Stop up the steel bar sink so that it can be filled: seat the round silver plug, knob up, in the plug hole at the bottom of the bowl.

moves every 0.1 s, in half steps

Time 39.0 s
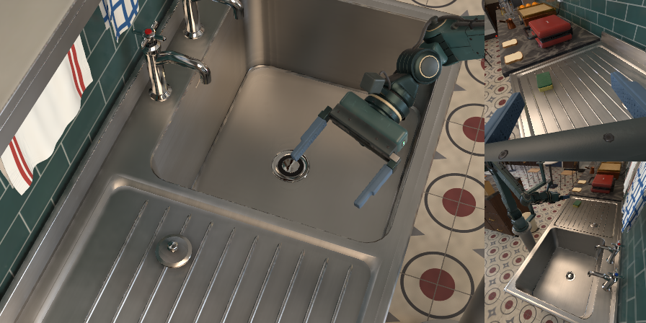C557 R522752403435531430425492566110

hold
R492506501501502498500
R478518505503506493500
R460532509507512488500
R447540512508516483485
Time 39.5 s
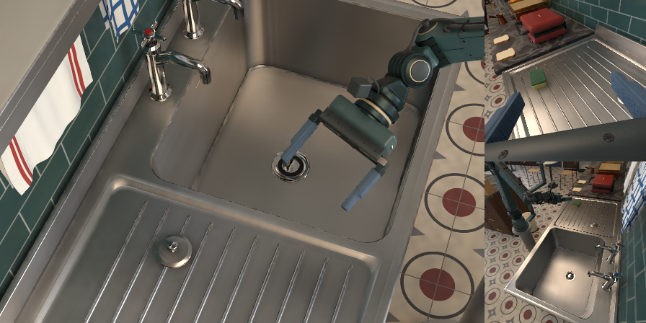C557 R516756404434536435428494569110

R435550514511520480500
R424560518512524476472
R419566518513526474500
R418566519514526473460
R418566519514526473477
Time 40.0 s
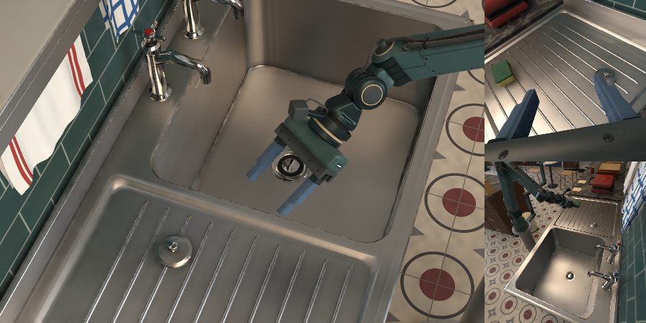C557 R497771409432556453443500582068

R418566519514526473484
R421570519513526474500
R422570517513526474492
R425572514513524474500
R426572513514524473500
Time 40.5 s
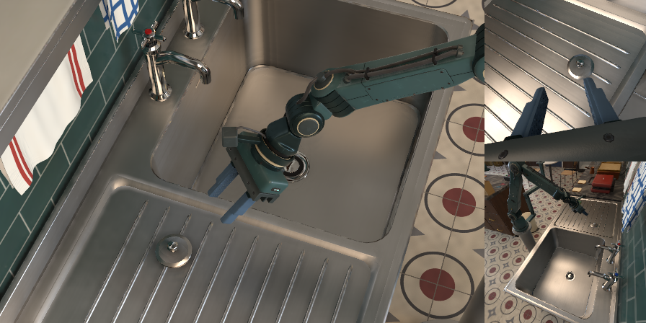C557 R478789413440575474461501592046

R436570510513522474500
R447562506510518478500
R459554503507512485500
R471542498
R484526498
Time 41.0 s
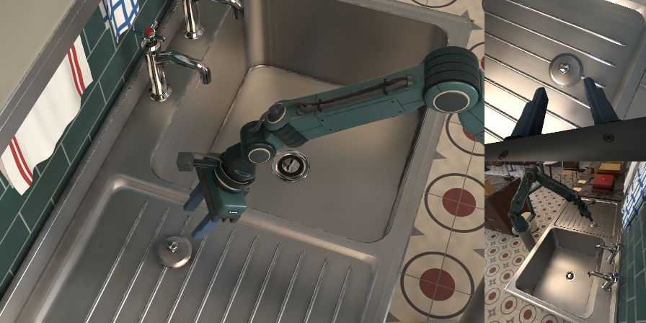C557 R467802413448584485472500596046

R493512497500500500500
hold
R500500500
hold
R497504500
R490516497
R479532494
